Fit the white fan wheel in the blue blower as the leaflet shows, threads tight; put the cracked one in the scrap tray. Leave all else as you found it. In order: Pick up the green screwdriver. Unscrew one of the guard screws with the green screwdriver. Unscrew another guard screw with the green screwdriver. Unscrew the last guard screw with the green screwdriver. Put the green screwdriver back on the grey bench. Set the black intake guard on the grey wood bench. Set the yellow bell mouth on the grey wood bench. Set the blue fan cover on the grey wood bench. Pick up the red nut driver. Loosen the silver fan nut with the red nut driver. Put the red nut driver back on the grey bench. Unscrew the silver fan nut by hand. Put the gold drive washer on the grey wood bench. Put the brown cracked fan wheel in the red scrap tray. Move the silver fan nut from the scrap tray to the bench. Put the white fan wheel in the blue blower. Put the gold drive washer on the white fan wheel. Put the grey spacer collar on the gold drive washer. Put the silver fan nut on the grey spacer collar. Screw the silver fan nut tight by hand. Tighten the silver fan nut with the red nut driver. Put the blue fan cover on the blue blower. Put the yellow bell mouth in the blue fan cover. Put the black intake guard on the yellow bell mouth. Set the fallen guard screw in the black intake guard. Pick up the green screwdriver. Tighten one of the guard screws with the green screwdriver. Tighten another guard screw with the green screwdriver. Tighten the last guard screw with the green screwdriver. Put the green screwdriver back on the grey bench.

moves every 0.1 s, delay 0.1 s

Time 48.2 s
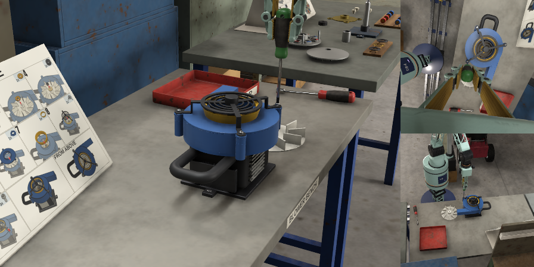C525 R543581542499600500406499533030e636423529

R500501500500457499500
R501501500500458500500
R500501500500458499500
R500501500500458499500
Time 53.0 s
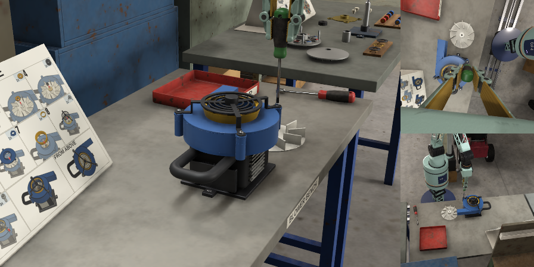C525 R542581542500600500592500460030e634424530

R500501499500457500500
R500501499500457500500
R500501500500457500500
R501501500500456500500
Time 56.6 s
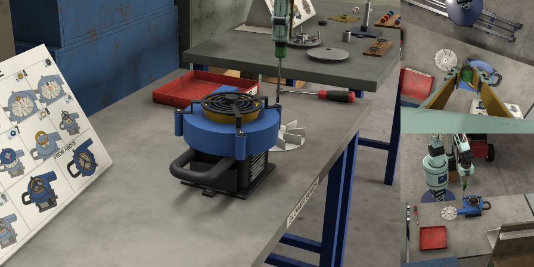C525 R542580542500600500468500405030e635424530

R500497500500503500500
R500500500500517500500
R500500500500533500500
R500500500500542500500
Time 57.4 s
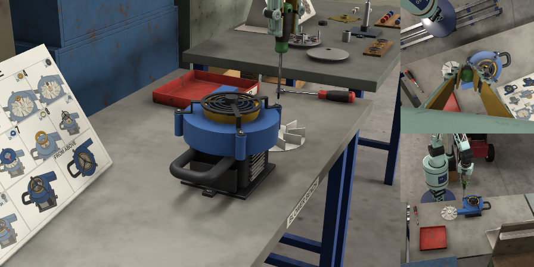C525 R543578542500600500414500449030e637423529

R500500499500542500500
R500500500500541500500
R500500500500542500500
R500500500500542500500
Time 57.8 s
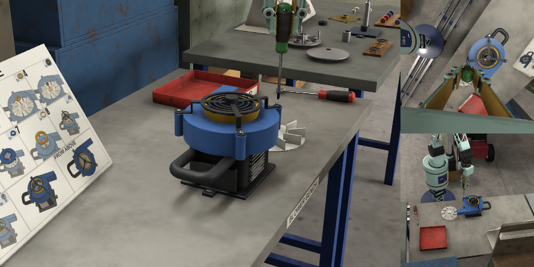C525 R543578542500600500400500508030e637423529

R500499499500542500500
R500500499500542500500
R500500499500542500500
R500500500500542500500
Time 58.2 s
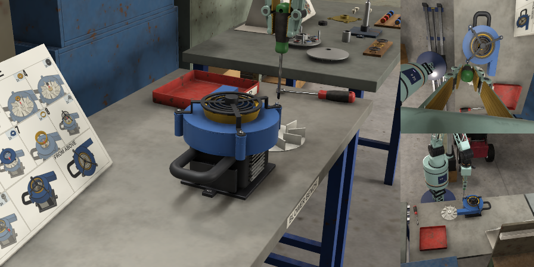C525 R543578542500600500423500564030e637423529

R500499500500542500500
R500500500500542500500
R499500500500542500500
R499500500499542500500
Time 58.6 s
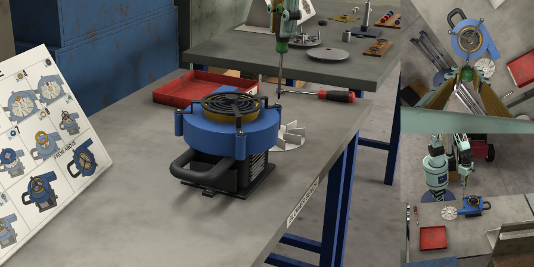C525 R543578542500600500474500597030e637423529

R500499500499542500500
R500500500500542500500
R500500500500542500500
R499500500500542500500
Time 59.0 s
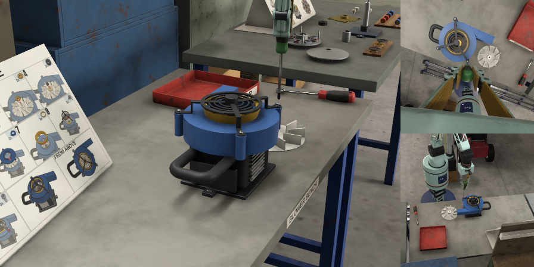C525 R542578542500600500534500594030e636423529

R500499500500542500500
R500500500500542500500
R500500500500542500500
R499500501500542500500
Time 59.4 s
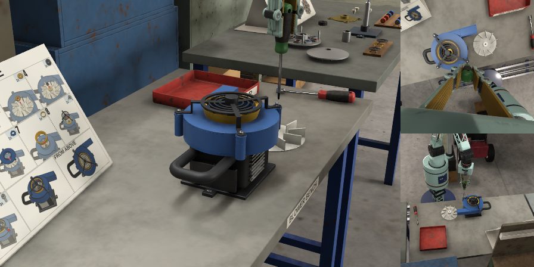C525 R542578542500600500582500557030e636423529

R500499501500542500500
R500500500500542500500
R500503500500542500500
R500507500500542500500
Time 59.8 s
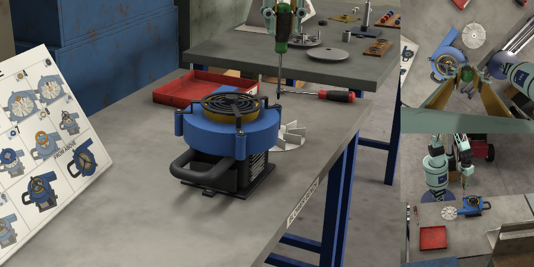C525 R542578542500600500600500499030e636423529

R500509501500534500500
R500505500500504500500
R500501500500474500500
R500500499500460500500
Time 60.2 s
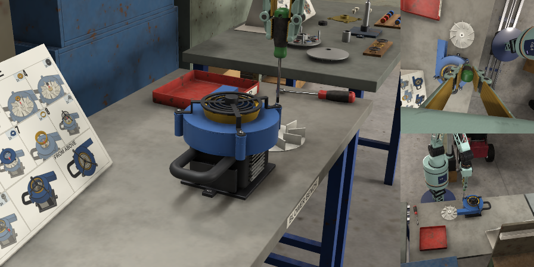C525 R542581542500600500592500460030e635424530

R500500499500458500500
R500500499500458500500
R501500500499458500500
R501500500499458500500
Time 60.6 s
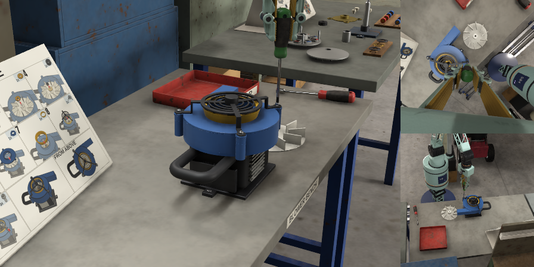C525 R542581542500600501598500519030e635424529

R501500500500458500500
R500500499500458499500
R500500499500458499500
R500500500500459499500
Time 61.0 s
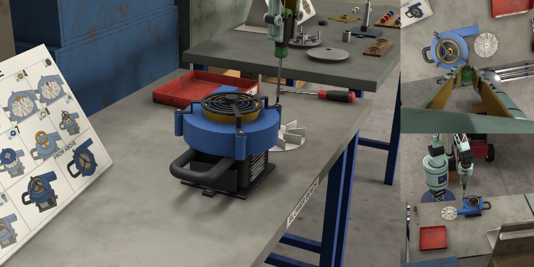C525 R542581542499600500569500572030e635424529

R501500500500459500500
R501500500500458500500
R500500500500458499500
R500500500500458499500
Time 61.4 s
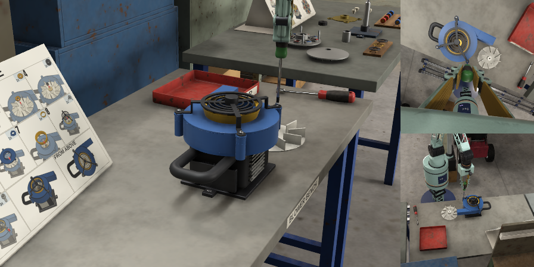C525 R542581542500600500516500599030e635424529

R500500500500458499500
R501500500500458500500
R501500500500458500500
R501500500500458500500
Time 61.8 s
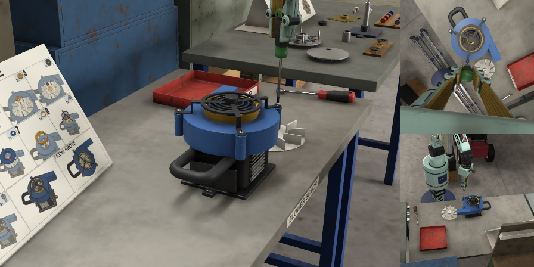C525 R542581542500600500456500590030e635424529

R500500500499459499500
R500500500499459499500
R500500500500458499500
R501500500500458500500
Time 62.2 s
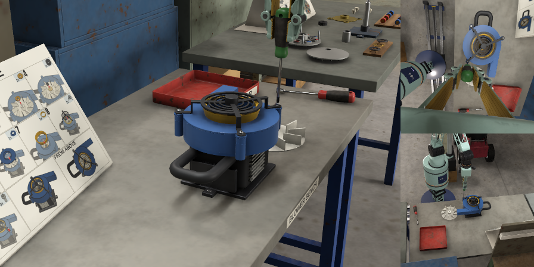C525 R542581542500600500413500548030e635424529

R501500500499458500500
R501500500499458499500
R500500500500458499500
R500500500500458499500
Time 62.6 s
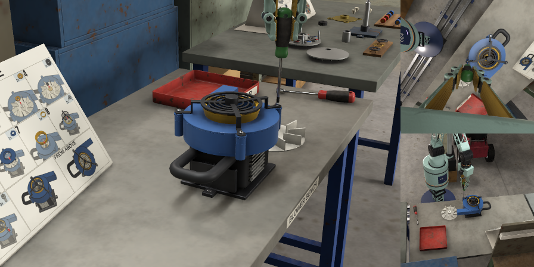C525 R543581542499600500401499489030e636423529

R500500501500458499500
R500500501499458499500
R500500500500458499500
R500500500500458499500
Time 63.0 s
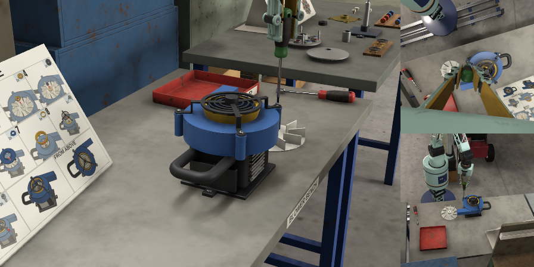C525 R542581542500600500425500434030e635424530

R500499500500463499500
R500499500500478499500
R501500500
hold
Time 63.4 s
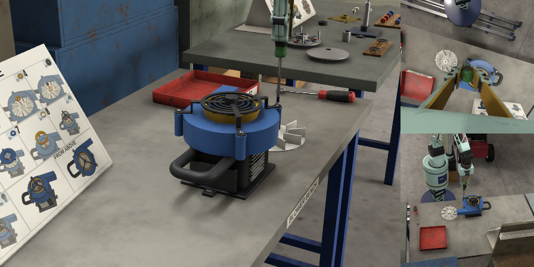C525 R542580542500600500466500406030e635424530

hold
hold
R500496500
R500493500
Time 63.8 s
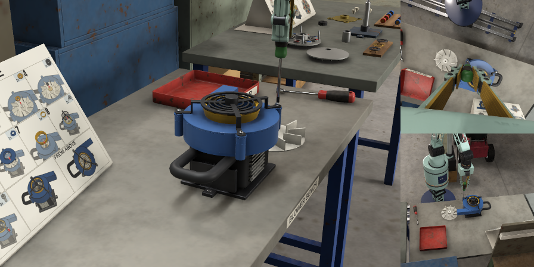C525 R542581542500600500466500406030e635424530

R500490500
R499490500500502500500
R499488497500512500500
R497488494500523500500
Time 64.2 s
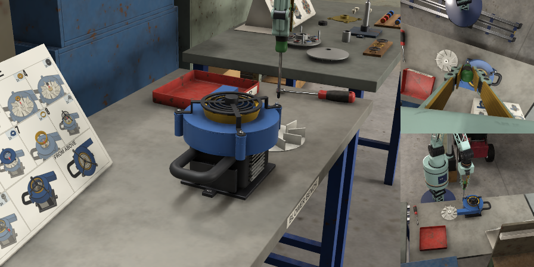C525 R542577542501600500465500406030e637423529

R495489492500533500500
R494491491500538500500
R494494491500540500500
R494496491500541500500
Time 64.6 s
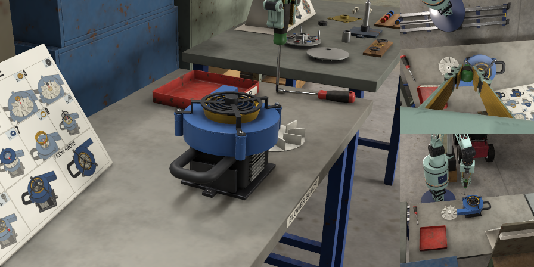C525 R541573539501600500429501430030e638423528

R494498491499541500500
R495499490499541501500
R495500490500541501500
R495500490500541500500
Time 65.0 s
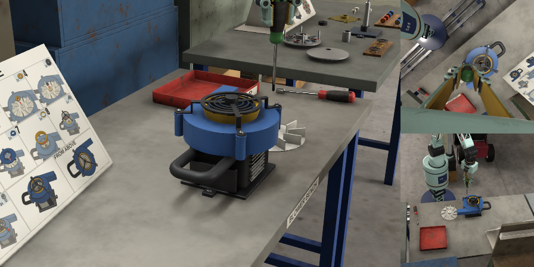C525 R538572535500600500402500481030e637423527

R494500491500540500500
R494500491499540500500
R494500490499540501500
R494500490499540501500
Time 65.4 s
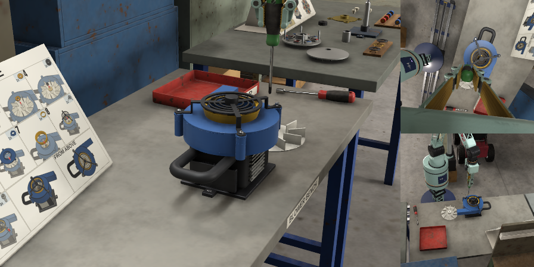C525 R536572531500600500408500540030e635424525

R495500490500541500500
R495500491500541500500
R494500491499541500500
R494499490499541500500
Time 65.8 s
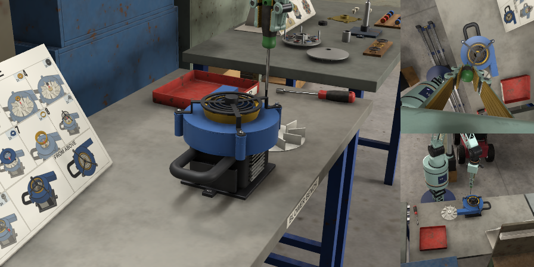C525 R533572527500600500446500584030e633424524

R494499490499541500500
R495500490500540500500
R495500491500541500500
R494500491500541500500
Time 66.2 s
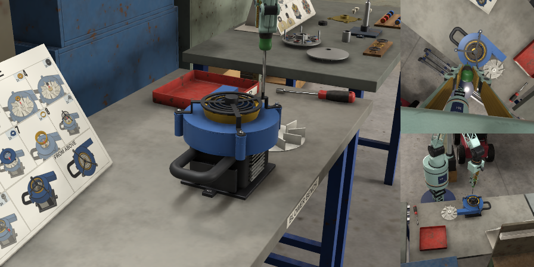C525 R531571523500600500503500600030e631425523

R494500491499538500500
R496500494499524500500
R499500498
R501499500500501501500
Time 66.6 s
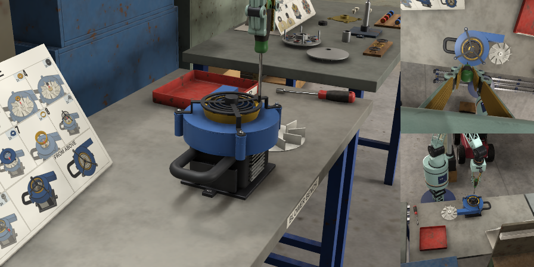C525 R529572520500600500551500586030e629426522

hold
hold
R497500496500517500500
R495501492500534499500
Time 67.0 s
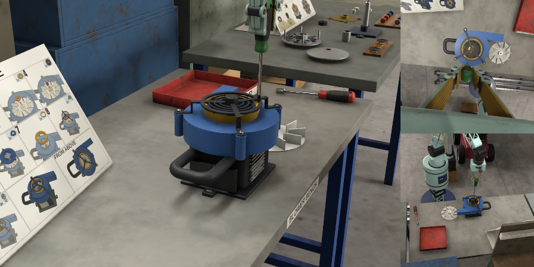C525 R529572520499600500552501586030e630425522

R493501490500542499500
R494500491500540500500
R495499491500540500500
R495500490500541501500
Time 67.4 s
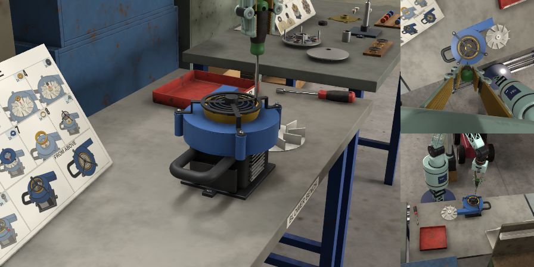C525 R527572517501600500588499547030e627426520

R494501490499541500500
R495500490499541500500
R494499491499540500500
R494499490500540501500
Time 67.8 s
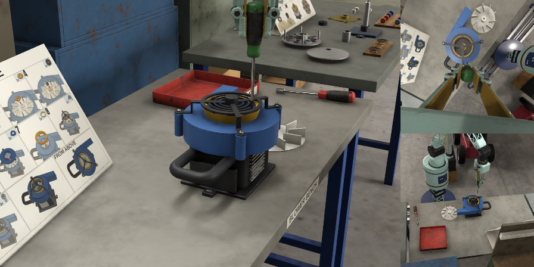C525 R524572513500600500599500489030e626427519

R494500491500541501500
R495500490500541500500
R494500491499541500500
R494501491499541500500
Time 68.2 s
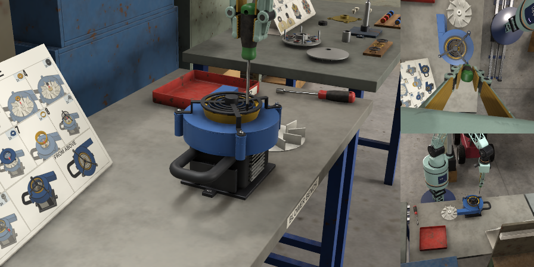C525 R522572509500600500576500435030e624428517

R495506492500536500500
R497515494500524500500
R498519496500513501500
R500513499
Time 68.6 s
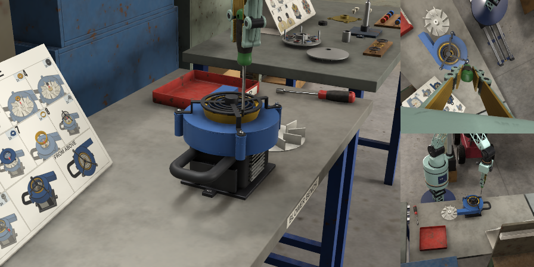C525 R520575505501600500536500407030e620430516

hold
hold
R500499500
R500500500500501499500
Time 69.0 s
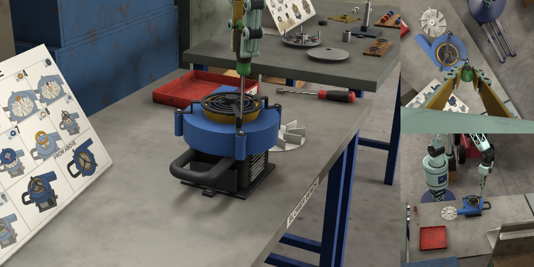C525 R520578505499600500532500405030e620430515

hold
hold
R500499500
hold
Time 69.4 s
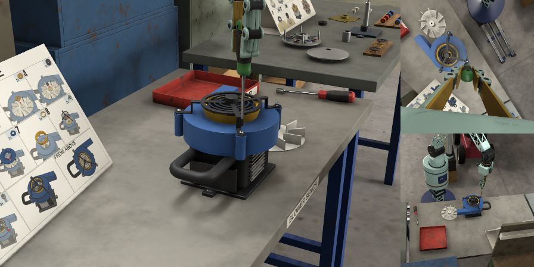C525 R520578505500600500531500405030e619430515

hold
R499504500
R499507500
R499508500
R500506500
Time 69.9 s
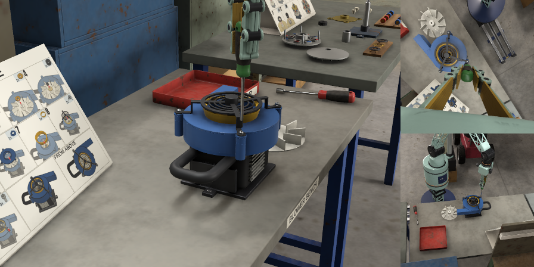C525 R519579505500600500531500405030e618431515

R500506500
R500505500500498501500
R500503500500483501500
R499503500500467500500
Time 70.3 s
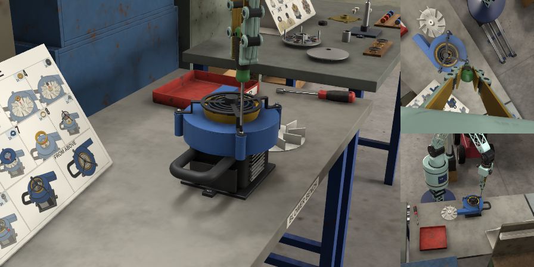C525 R519581505500600500532500405030e617431515

R499503500501459500500
R499503500501457500500
R500503500500457501500
R499503500500457501500
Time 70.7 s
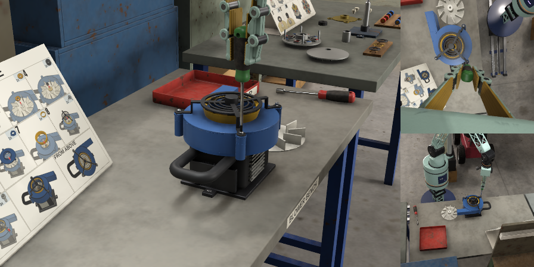C525 R519581505500600500576500435030e617431515

R499502500500457500500
R499502499501457500500
R499502499500456500500
R500502499500457501500
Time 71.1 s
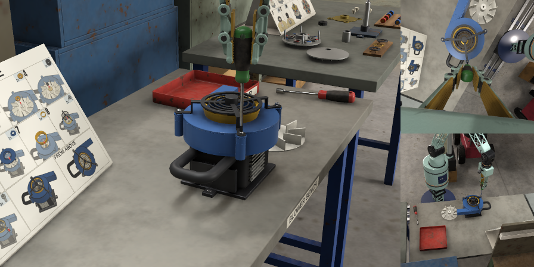C525 R519581505501600500600499491030e616432515

R500502500500457501500
R500502499500457501500
R499502499500457500500
R500502499500457500500
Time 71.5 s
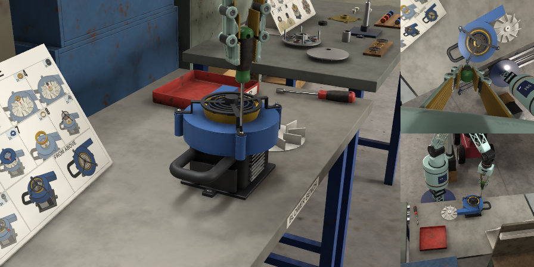C525 R519581505500600500586500551030e617432515

R500502499500457501500
R501502500499457501500
R500502500499457500500
R500502500499457500500
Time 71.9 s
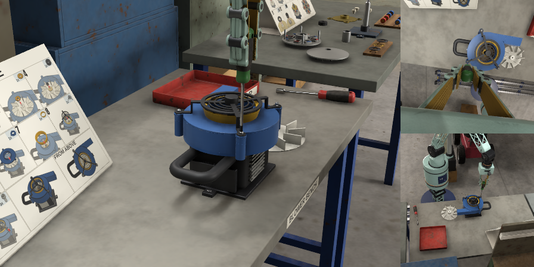C525 R519581504500600501540499592030e617431514

R501502499500458500500
R501502499500457501500
R500502500500457500500
R500502500499457500500
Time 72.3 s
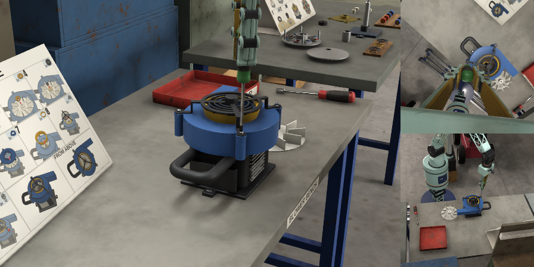C525 R520581504500600501479499598030e617431514

R501502500499457500500
R501502500500457500500
R501502500500458500500
R500502501499458500500
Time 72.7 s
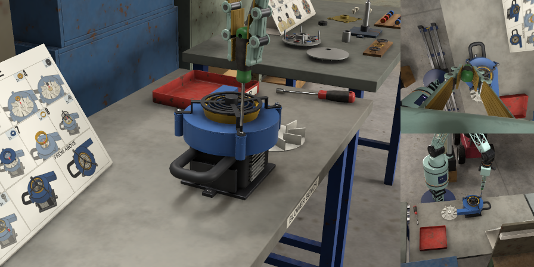C525 R520581504500600501426499567030e618431514

R500502501499457500500
R500502501500457500500
R500502501500457500500
R500502501500457500500
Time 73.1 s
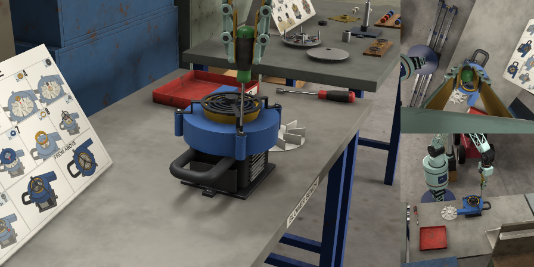C525 R520581505500600500401500512030e618431515

R500502501500457500500
R500502500501457500500
R500502500501457500500
R499502501500457500500
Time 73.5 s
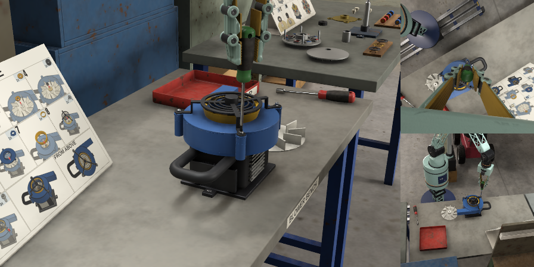C525 R520581505500600500412500452030e618431515

R499502501500457500500
R499502501500457500500
R499502500501457501500
R499502500500464501500
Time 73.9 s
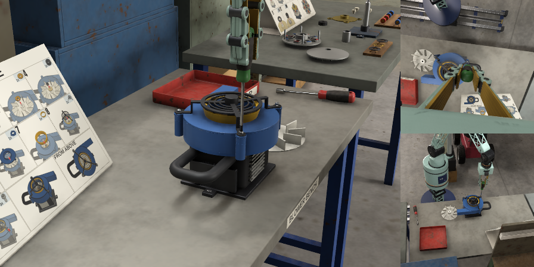C525 R520581505500600500457500410030e617431515

R500502500500480501500
hold
hold
R499502500500500500500
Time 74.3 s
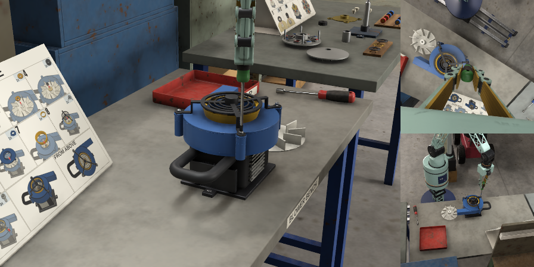C525 R520581505500600500489500401030e617431515

hold
hold
R500497500
R500493500500503501500
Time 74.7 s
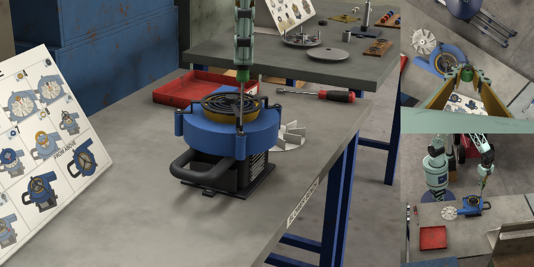C525 R519581505501600500489500401030e617431515

R500492500500517500500
R501496500500533500500
R501500500500541500500
R501500499500542500500
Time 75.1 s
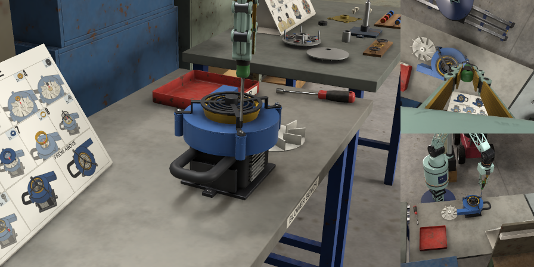C525 R519579505500600500466500406030e618431515

R500499499500542500500
R500500499500541500500
R501500500500541500500
R501500500500542500500
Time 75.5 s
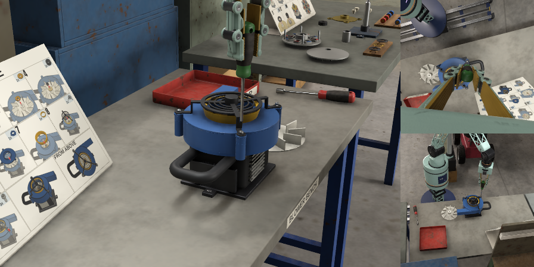C525 R520579505500600500418500442030e619431515

R500499499500542500500
R500500499500542500500
R500500499500542500500
R500500500500542500500
